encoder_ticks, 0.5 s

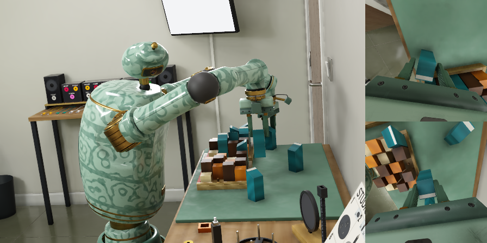R joints 134 16 -104 87 -96 105 -57, 530 -45 189, 0 0 -100, 100 2 0, 37. L joints 123 56 -108 94 131 -103 43, 560 338 86, 1 0 -100, -42 -91 0, 54. Torso joints 187. Base. Camera 608 -1713 638, -19 95 -23, 98 17 -10
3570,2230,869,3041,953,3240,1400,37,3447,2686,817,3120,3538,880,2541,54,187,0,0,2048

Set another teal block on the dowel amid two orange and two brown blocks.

3595,2284,944,3283,975,3225,1615,27,3446,2686,817,3119,3538,880,2541,54,187,0,0,2048
